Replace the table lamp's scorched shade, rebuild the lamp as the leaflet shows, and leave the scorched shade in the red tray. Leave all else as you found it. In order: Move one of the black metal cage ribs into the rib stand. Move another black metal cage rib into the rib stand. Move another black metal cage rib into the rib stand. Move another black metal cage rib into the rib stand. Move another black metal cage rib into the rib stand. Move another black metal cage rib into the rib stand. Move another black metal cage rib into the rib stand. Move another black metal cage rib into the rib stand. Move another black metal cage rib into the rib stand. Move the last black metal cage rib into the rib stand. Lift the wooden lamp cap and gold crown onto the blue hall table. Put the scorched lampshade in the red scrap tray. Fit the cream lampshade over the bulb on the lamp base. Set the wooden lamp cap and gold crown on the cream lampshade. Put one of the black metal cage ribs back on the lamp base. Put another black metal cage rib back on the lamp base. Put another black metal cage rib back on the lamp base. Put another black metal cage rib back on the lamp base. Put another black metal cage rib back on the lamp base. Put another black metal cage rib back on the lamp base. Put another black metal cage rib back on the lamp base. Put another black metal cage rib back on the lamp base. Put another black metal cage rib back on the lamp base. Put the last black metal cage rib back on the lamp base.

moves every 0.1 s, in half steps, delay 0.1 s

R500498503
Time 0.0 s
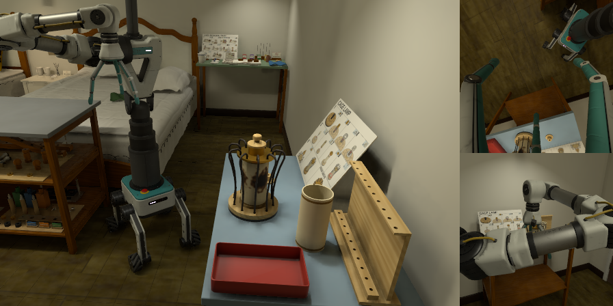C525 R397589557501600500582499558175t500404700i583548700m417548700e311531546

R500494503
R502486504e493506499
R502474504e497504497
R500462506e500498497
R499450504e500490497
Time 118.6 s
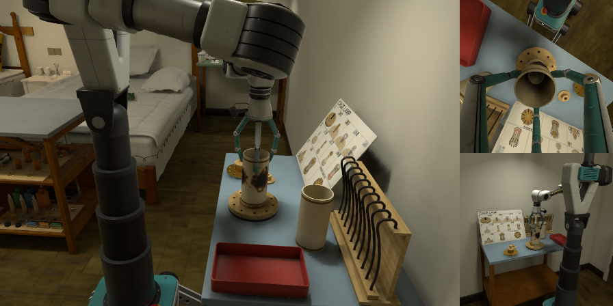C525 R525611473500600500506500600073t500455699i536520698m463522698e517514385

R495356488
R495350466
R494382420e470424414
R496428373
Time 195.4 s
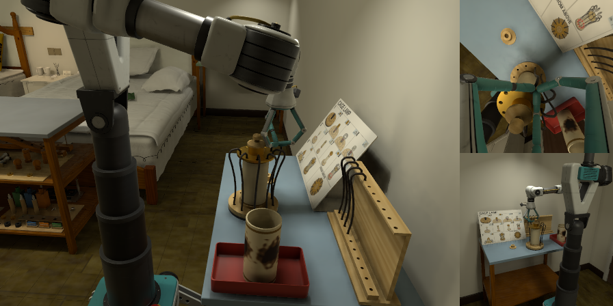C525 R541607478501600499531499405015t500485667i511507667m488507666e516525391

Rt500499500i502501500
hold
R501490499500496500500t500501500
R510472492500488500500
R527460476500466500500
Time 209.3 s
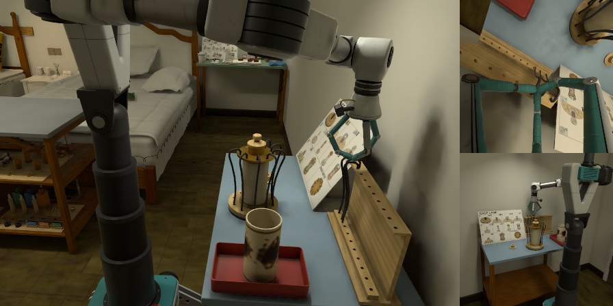C525 R584600448500600500510500599000t500494663i504504666m495505665e518509386

R399464630499578499500e510490536
R397470639500590500500e513492549
R397476642501598499500e516494566
R397482644501602499500
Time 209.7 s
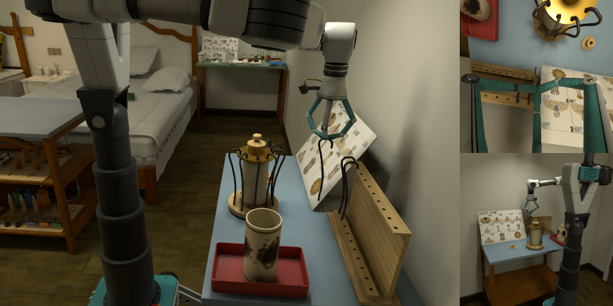C525 R568594468501600499551500586000t500494663i504504666m495505665e520507393

R394488642501602499500
R388492634501600499500
R374500605501594499500
R361506568501588499500e500520530
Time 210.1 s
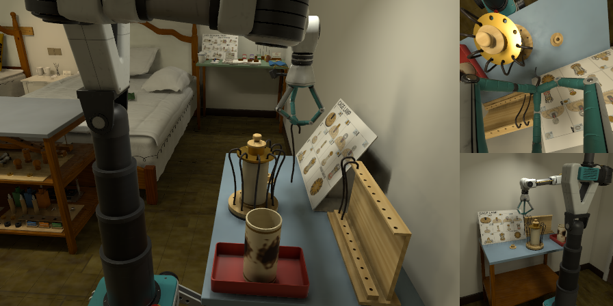C525 R551592491502600498590499544000t500494663i504504666m495505665e522509407

R363518514503574500500e496522486
R381528474503558500500e492528458
R417536461501536501500e492528455
R452538470
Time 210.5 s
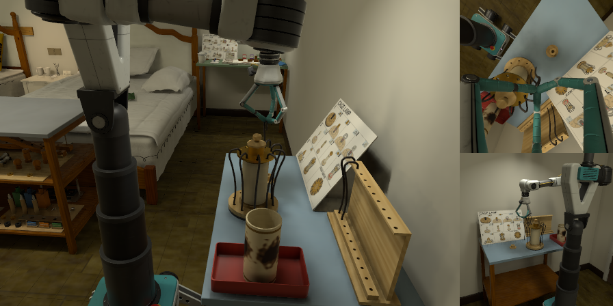C525 R532595495503600498600497509000t500494663i504504665m495504665e521511405

R478534488
R493526499
R497516503
hold
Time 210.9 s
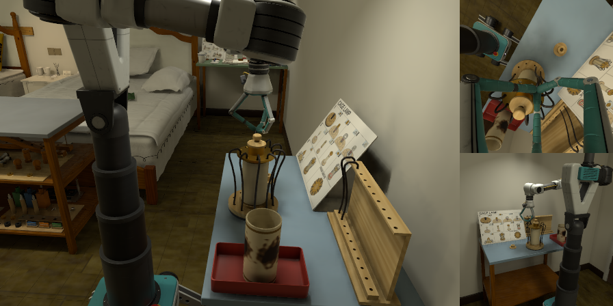C525 R526601490502600499600498501000t500494663i504504665m495504665e520516401

hold
hold
hold
R500498503499502501500
R500498503497504506500
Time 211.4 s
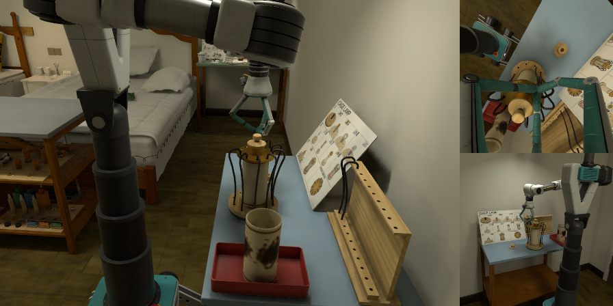C525 R526602490501600498600499501000t500494663i504504665m495504665e520516402

R500500503
R500502503
R499506501
R497510500
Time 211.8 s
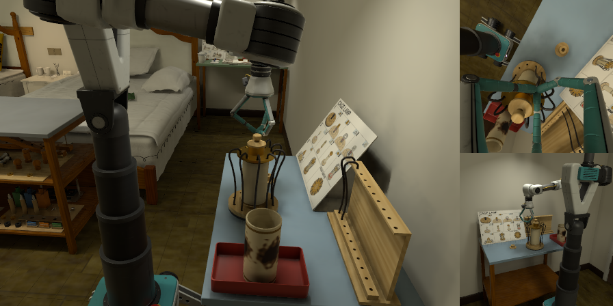C525 R526602491499600498600501499000t500494663i504504665m495504665e520516402

R497514500
R499516501
R499518501
R497516503
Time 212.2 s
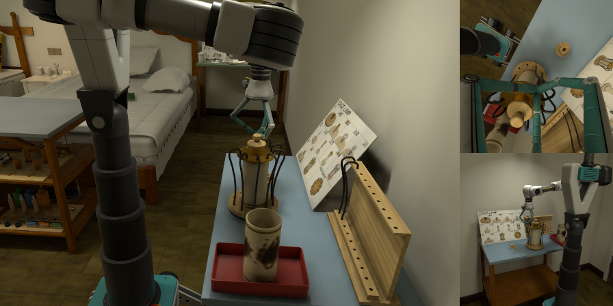C525 R526605490499600497600501499000t500494663i504504665m495504665e520518402

R497512503
hold
hold
hold
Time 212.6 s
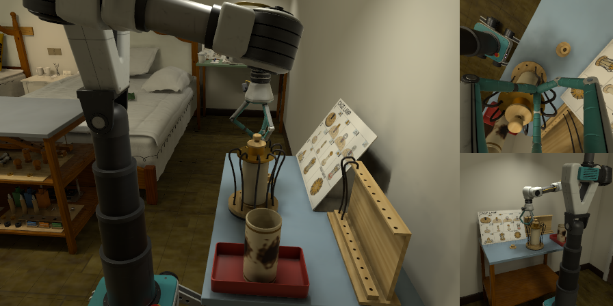C525 R526607491499600498600501499000t500494663i504504665m495504665e520519403

hold
Rt500516489i480487483m520487484
Rt500506496i492493493m509493493
Rt500494502i506502500m495502500
Rt500489504i511505502m490505502
Rt500489504
hold
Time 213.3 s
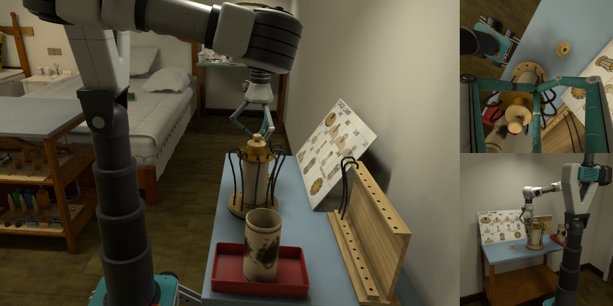C525 R526607491499600498600501499015t500485666i511507666m489507666e520519403

Rt500499501m498501501
Rt500501500
R504488498500498500500
R516472491500494500500
R545456473501478501500
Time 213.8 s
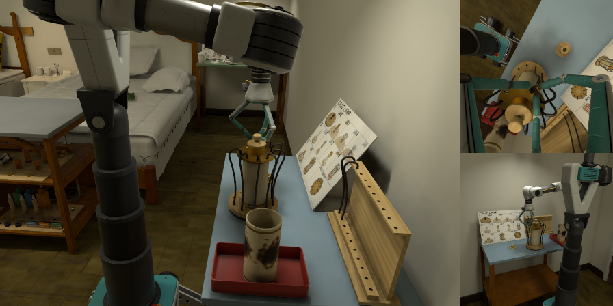C525 R527605490499600498600501500022t500482667i514509667m485509668e520518402

R582452450501452501500
R618452431501424501500
R639456417503400500500e497452449
R645460413503386500500e498450458
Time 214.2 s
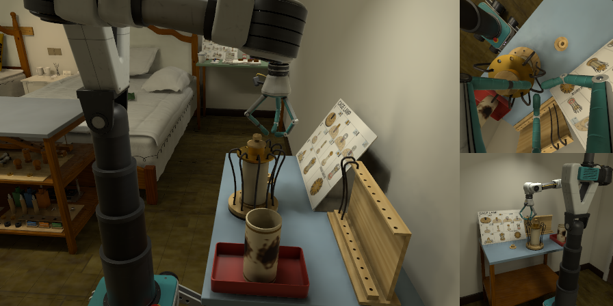C525 R540599482499600498596502528022t500482667i515509667m485509668e520513397

R647462411501378499500e495462463
R647468409501376499500e496474475
R648474407501376499500e498482487
R645492407501386499500e500494500
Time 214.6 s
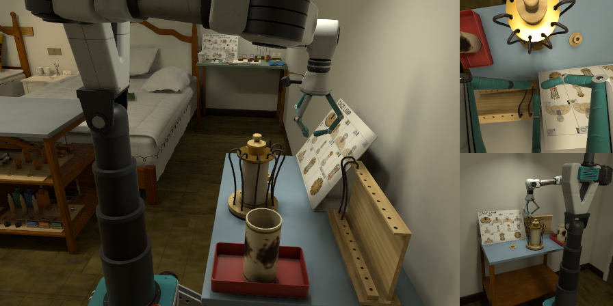C525 R568593465499600500550501586022t500482667i515509667m485509668e519506390

R634514413500402497500e504510517
R605536431500430497500e506524527
R567548455500458497500
R533546478
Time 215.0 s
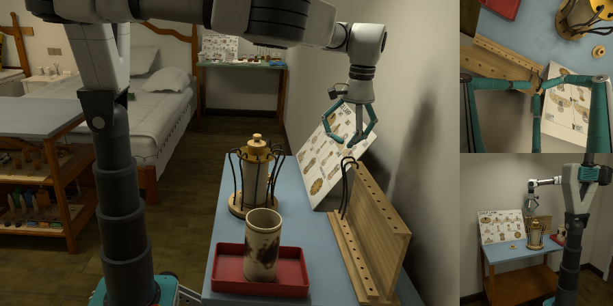C525 R587597453499600501507500600022t500482667i515509667m485509668e520508393

R510536495
R500522500
hold
hold
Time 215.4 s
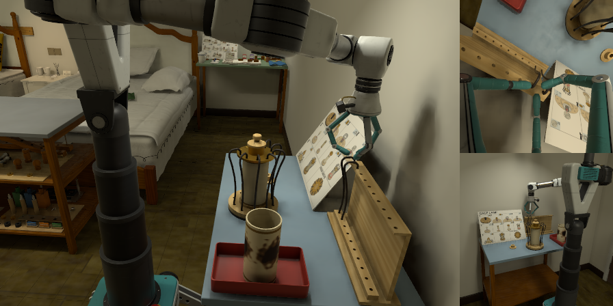C525 R589602452500600500504500600022t500482667i515509667m485509668e520511394

R497500503
hold
hold
R496512502499502499500
R493522499
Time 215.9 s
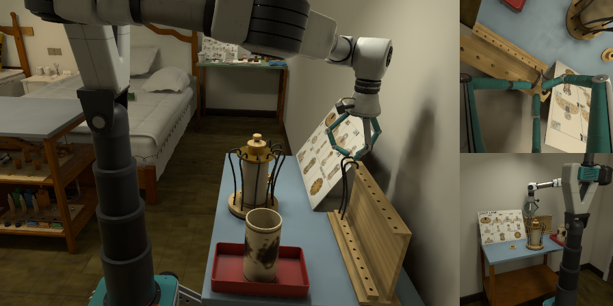C525 R589603452500600500504500600022t500482667i515509667m485509668e520511394

R493526499
R494520500t500503500i498498500m502498500
R497512500t500505500i496497500m504497500
Rt500505500m504497500
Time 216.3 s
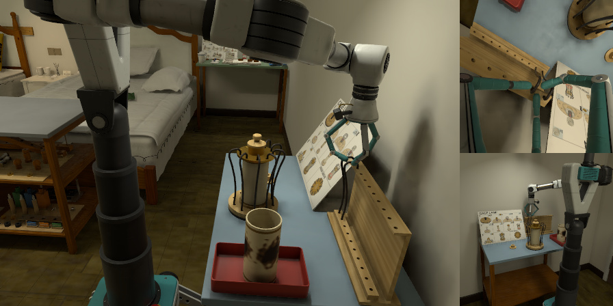C525 R589607452501600500505500600017t500485667i513507667m487507668e519513394

Rt500505500i496498500m504498500
Rt500505500i496498500m504498500
Rt500501500i496498500m501500500
Rt500504497i496497497m504497497
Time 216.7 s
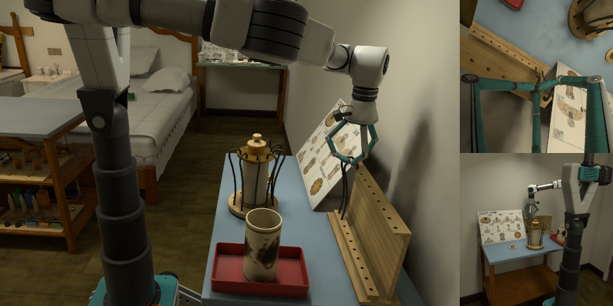C525 R589607451501600500505500600008t500490668i508505668m491506668e519514394

Rt500513491i487492490m514491490
Rt500521485i479487483m523486482
Rt500522483i477485481m523485481
R497494503t500518488i479485482m521485483
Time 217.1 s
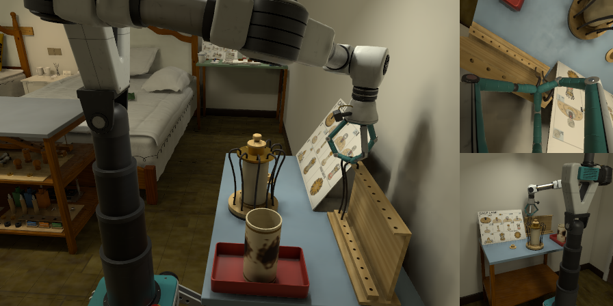C525 R589607451501600500505500600000t500494663i505505665m496505665e519514394

R497480503i478485482m521485482
R495462506500502500500t500518488
R477446522500504500500
R454436545500510500500e502464491
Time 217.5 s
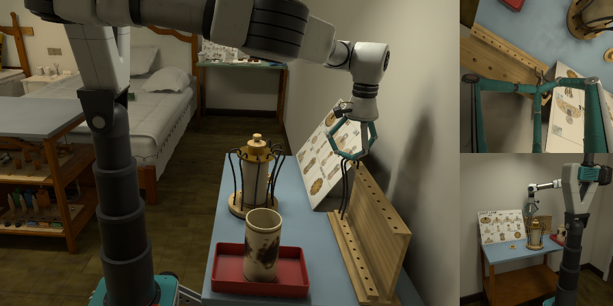C525 R588603452501600500506500600000t500494663i504505665m496505665e519512393

R425438578499518501500e504464504
R405444603499528501500e507470517
R390458619499538501500e509482532
R386468627500544500500e509486541
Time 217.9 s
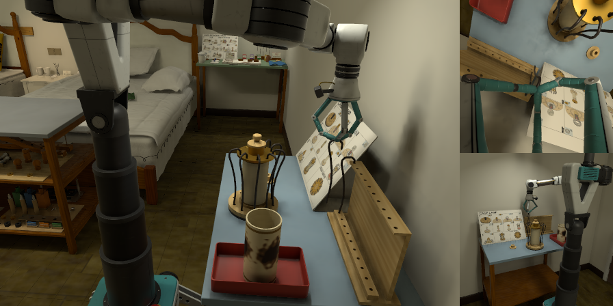C525 R577595464501600499516500599000t500494663i504505665m496505665e520507393

R384476627500548500500
R379482628500550500500
R376490626500550500500
R373496620500552500500
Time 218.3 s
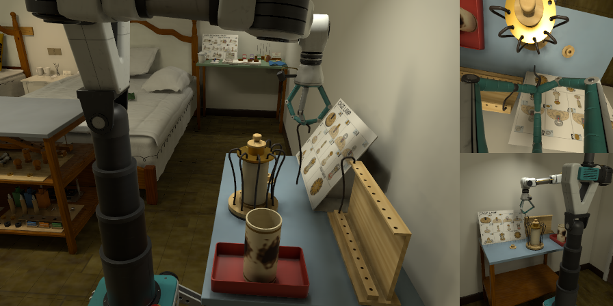C525 R555591487501600499545501589000t500494663i504505665m496505665e522505404

R366502608500550500500e502512561
R356508589503550500500e501512552
R351514541503546500500
R355520491501544501500
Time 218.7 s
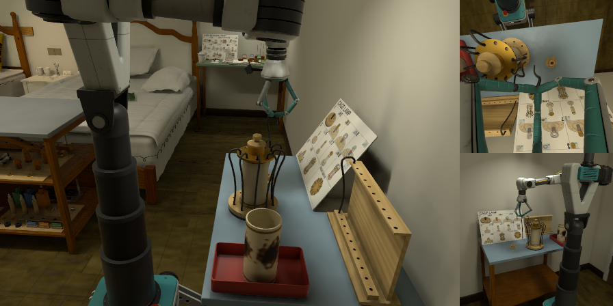C525 R533592502502600499568500573000t500494663i504505665m496505665e522507413

R383524438501536501500
R417528412500528500500
R452534422
R475536450499508501500
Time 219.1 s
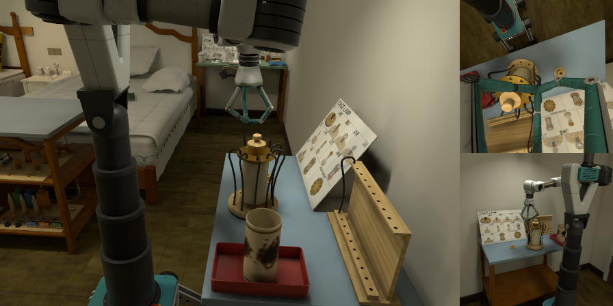C525 R517597491502600499580499560000t500494663i504505665m496505665e521511401

R489532479
R497524497
R497514503
hold
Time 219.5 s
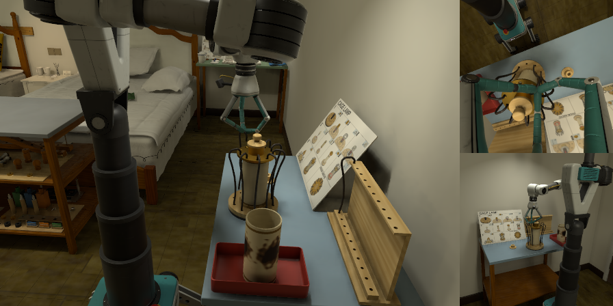C525 R516602488501600499581500559000t500494663i504505665m496505665e520514399

hold
hold
R500500500501500496500
R500500500502500491500
hold
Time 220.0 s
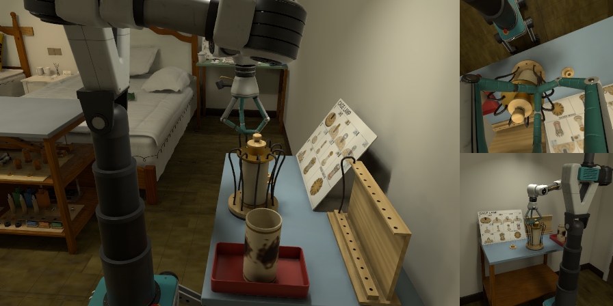C525 R516602488503600499581498559000t500494663i504505665m496505665e520514399

R497502500503500494500
R497506503
R497510503
R497514503
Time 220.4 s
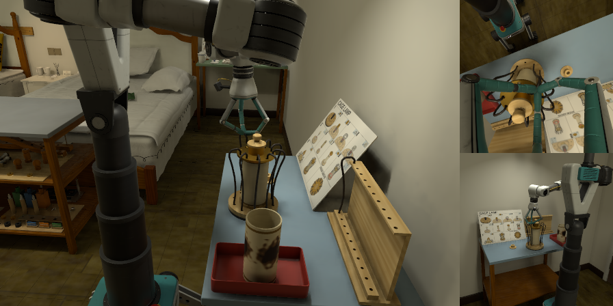C525 R516603488505600500581496559000t500494663i504505665m496505665e520515398

R499516501
R499518501
R499518501
R497512503
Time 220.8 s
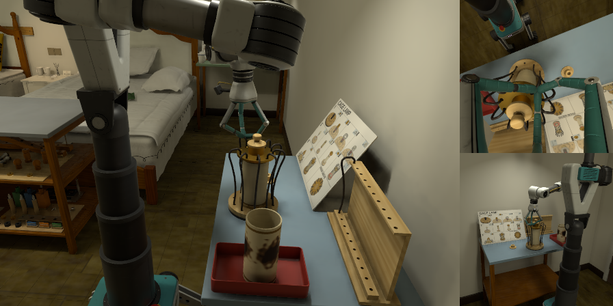C525 R517606488505600500581496559000t500494663i504505665m496505665e520517398

hold
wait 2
Ri479485482
Rt500511493i485489488m514489488
Rt500499500i499497497m501497497
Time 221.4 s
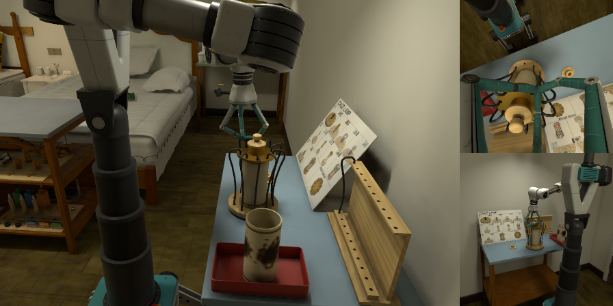C525 R516607488505600500581496559000t500494663i504505665m496505665e520518399

Rt500490504i509503502m490503502
Rt500488505i511504502m489504502
Rt500489505
Rt500497501
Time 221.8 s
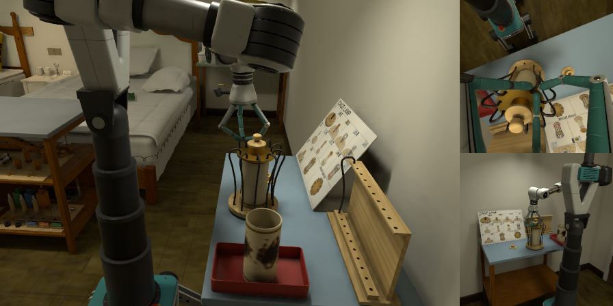C525 R516607488505600500581495559022t500482668i514508667m486509667e520518399

hold
R499496501t500502499
R506478500e503478494
R520458499500496500500
R553438491499484501500
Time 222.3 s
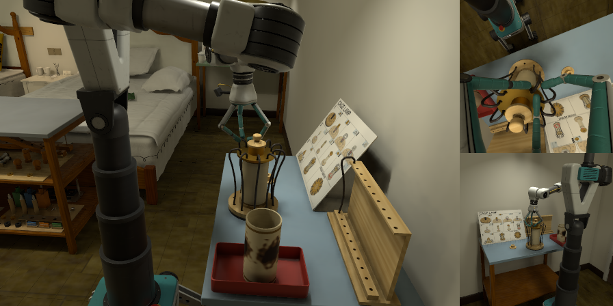C525 R517605488506600500581495559022t500483667i515509667m485509667e520515398

R590430484497472503500
R625430472497458503500
R644436462497450503500
R652452451497442503500
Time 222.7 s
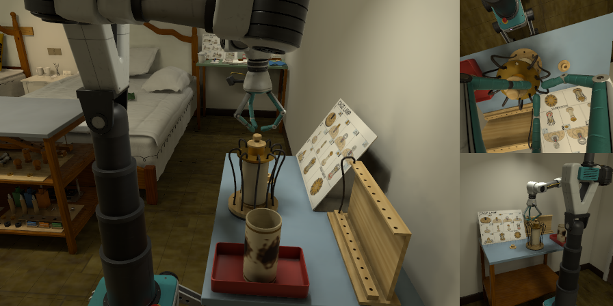C525 R532595485504600500570497572022t500483667i515509667m485509667e520506394

R654466442497438503500
R656484433499436501500e499482489
R655496429499436501500e500492497
R655510426499438501500e500502508
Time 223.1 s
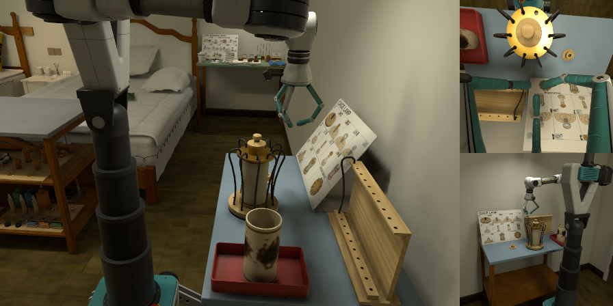C525 R558590475501600500542499591022t500483667i515509667m485509667e520503392

R650518428499442501500e506514529
R635534436497452500500
R615544447499464499500
R576548466500478497500
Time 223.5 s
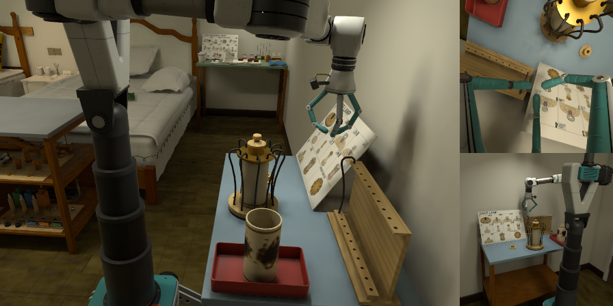C525 R582594463499600500512500599022t500483667i515509667m485509667e521506398

R540546482500488497500
R512538495
R500528500
R497516503
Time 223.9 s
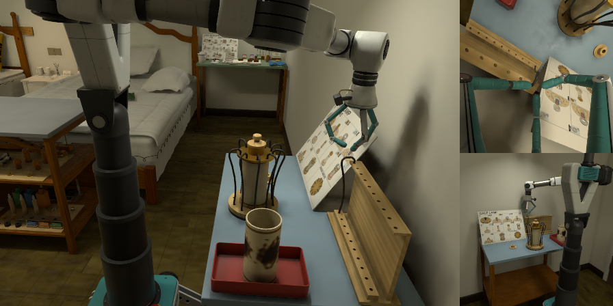C525 R590601460499600500505500600022t500483667i515509667m485509667e521510401

hold
hold
hold
R494502500499496499500
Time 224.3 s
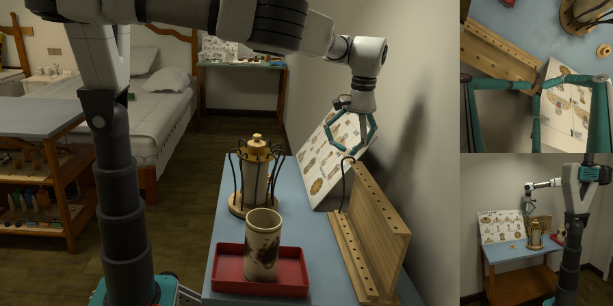C525 R590603460500600500504500600022t500483667i515509667m485509667e521511401

R493506499499492499500
R493514499
R494518500500494500500
R496520502
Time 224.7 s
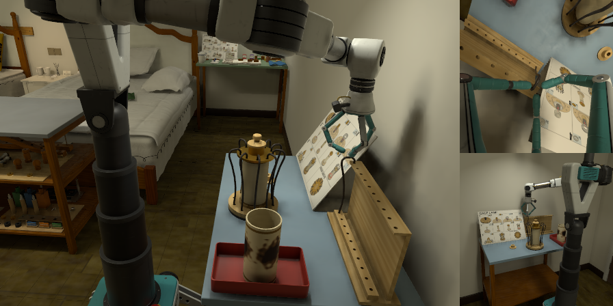C525 R589605460501600500501500600022t500483667i515509667m485509667e521512401

R496516502t500503500i498499500m502499500
Rt500505500i496498500m504498500
Rt500505500i496498500m504497500
R499498501t500505500i496498500m504497500
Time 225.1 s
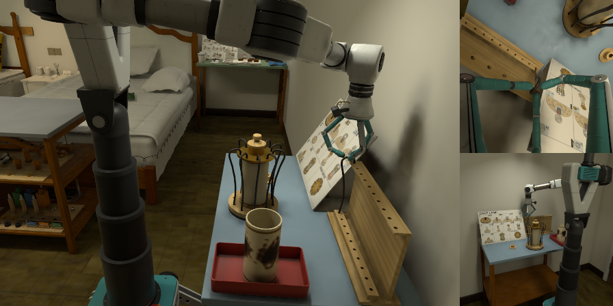C525 R589607460500600500500500600014t500487667i512507667m488507667e521513401

Rt500505500i496498500m504498500
Rt500505500i496497500m504498500
Rt500499500i496497500m499500500
Ri496497500
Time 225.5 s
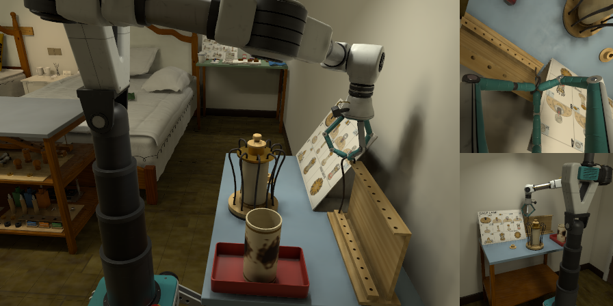C525 R589607460500600500500500600007t500490668i508505668m491506667e521513401

Ri496497500
Rt500506497i496497497m505497497
Rt500515491i487492490m516491490
Rt500522484i479487482m524486483
